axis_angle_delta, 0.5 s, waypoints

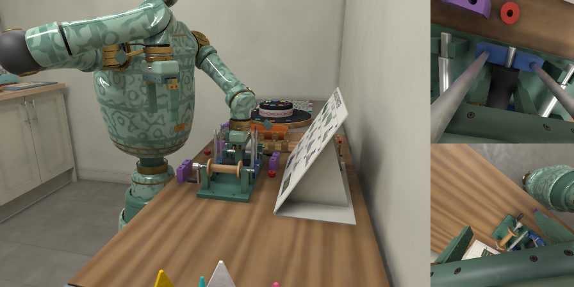R 363 -330 260, 0 0 -100, -90 43 0, 110. L 430 -52 38, 0 0 -100, 27 -96 0, 37. Base. Camera 883 -932 424, -50 81 -30, 85 52 -3

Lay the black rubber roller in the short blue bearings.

right position: 0.0 0.0 0.0
left position: -0.1 0.0 -0.2; rotation: -0.74 0.02 -0.67 0.1; gripper: 4.7
base: 0.0 0.0 0.0
